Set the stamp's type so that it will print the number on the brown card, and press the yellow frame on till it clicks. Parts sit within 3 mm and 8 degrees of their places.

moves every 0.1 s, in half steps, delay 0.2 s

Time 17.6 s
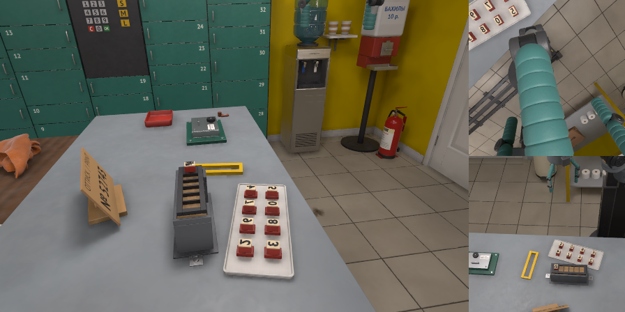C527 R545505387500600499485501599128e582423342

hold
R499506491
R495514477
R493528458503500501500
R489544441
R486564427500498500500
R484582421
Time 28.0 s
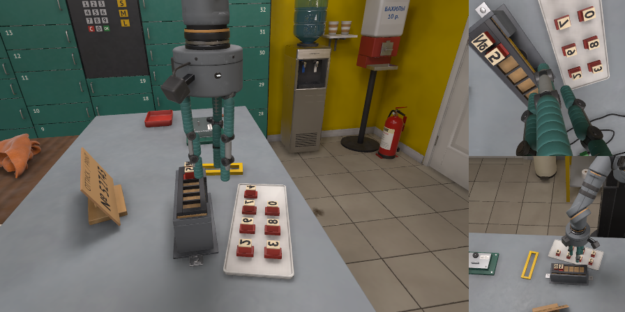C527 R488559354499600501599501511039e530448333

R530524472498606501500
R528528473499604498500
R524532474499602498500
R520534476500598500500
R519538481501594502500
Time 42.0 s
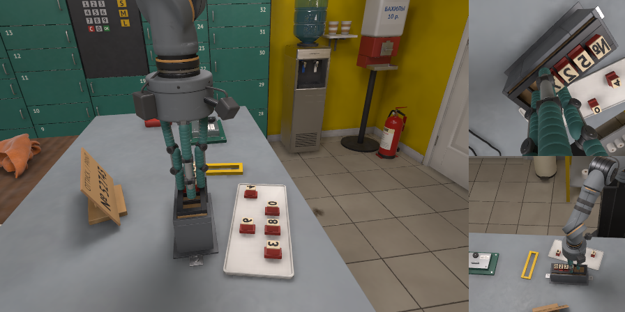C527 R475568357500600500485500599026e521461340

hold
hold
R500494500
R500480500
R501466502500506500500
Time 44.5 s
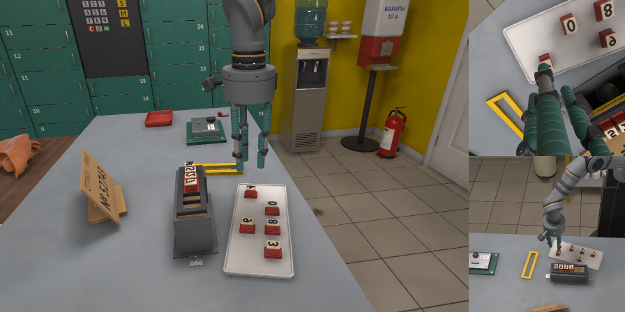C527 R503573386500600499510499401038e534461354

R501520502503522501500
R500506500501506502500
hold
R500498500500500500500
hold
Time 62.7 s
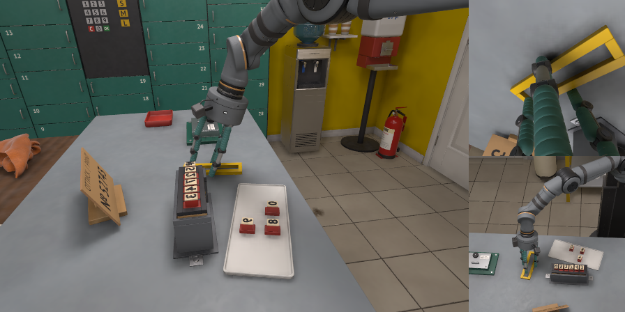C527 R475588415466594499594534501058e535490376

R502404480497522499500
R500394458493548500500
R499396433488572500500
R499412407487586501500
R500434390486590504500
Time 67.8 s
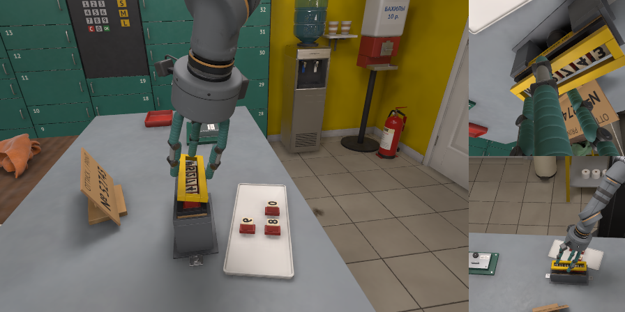C527 R475562367476592530508533406058e533460318

R498504501
R500506500
R502506499
R500504500
hold
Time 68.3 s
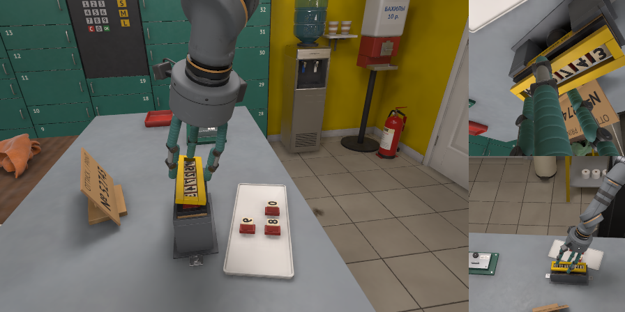C527 R474564367476592531509534406058e532461318

hold
hold
hold
R499504498503502489500
R496506498504502476500
R494508499505500474500
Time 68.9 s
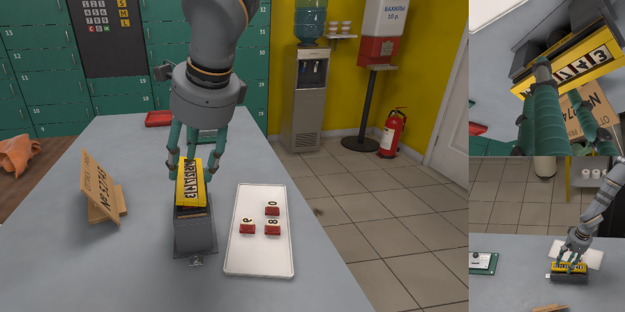C527 R474564367478592531509534406058e531462318

R497508502505500478500
R499508503503500486500
R500510500500500493500
R498512501
R498516501
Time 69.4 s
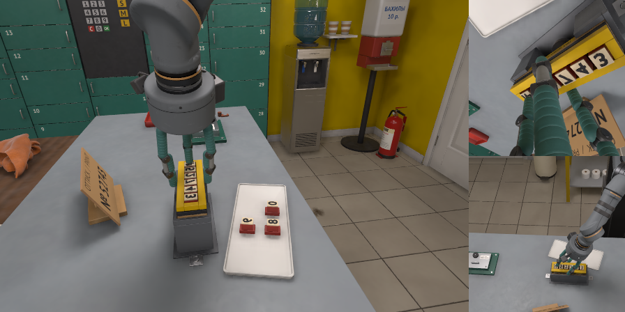C527 R473566367495594534515534407058e523468318

R499520503
R499526503
R499528503
R499530503
hold
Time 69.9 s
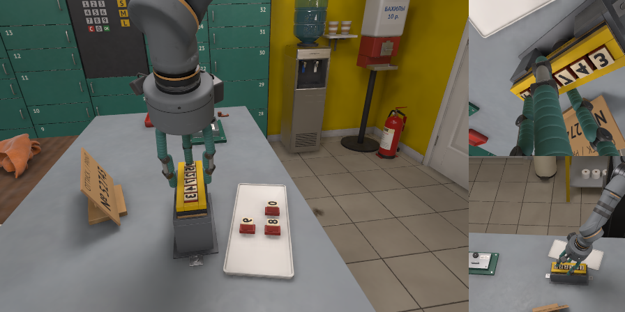C527 R473566367495594534515534407058e523469319

R499530503
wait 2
R500516500
R502504496502500499519
R502500496
hold
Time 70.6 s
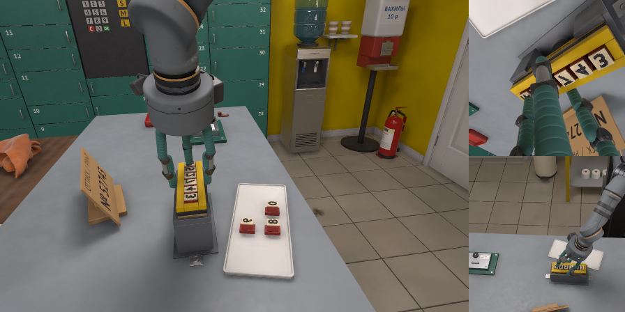C527 R473566366495594534515534407058e523468318

hold
hold
hold
R498498501500500500540
R500484500498500501540
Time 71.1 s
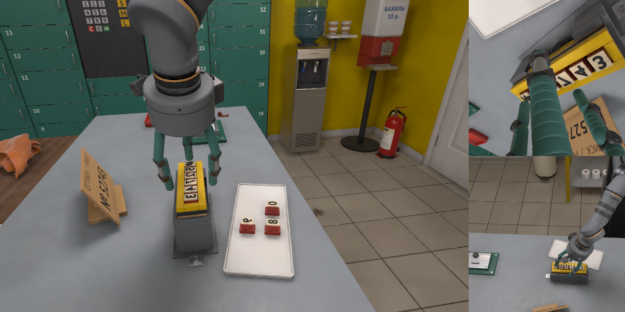C527 R474566366496594535516535408077e523468318

R502466499498500501540
R506442499500500500540
R510428496500500500536
R516422492
R523426491
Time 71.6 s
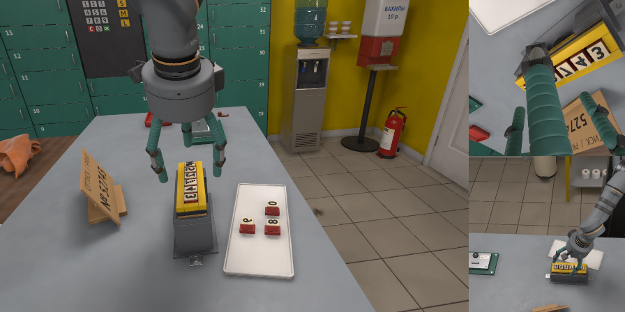C527 R474557366495594534516535407106e526461317

R519442493500502500500
R511462495
R503482498
hold
R498500501500500500500
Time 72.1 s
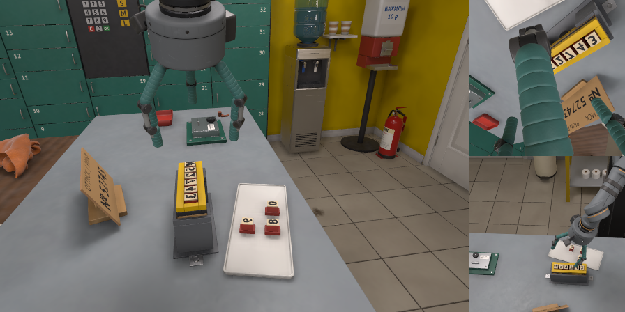C527 R478541364494594534515535407128e532452314

hold
hold
hold
hold
hold
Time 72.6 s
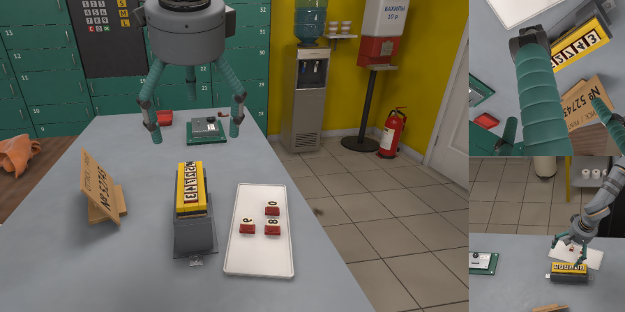C527 R478541364495594534515534407128e532452314

hold
hold
hold
hold
hold
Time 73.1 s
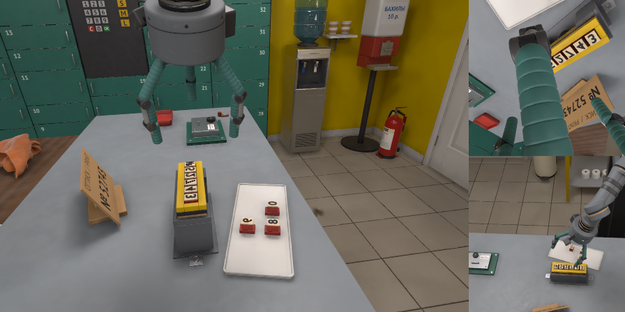C527 R478541364495594534515534407128e532452314

done
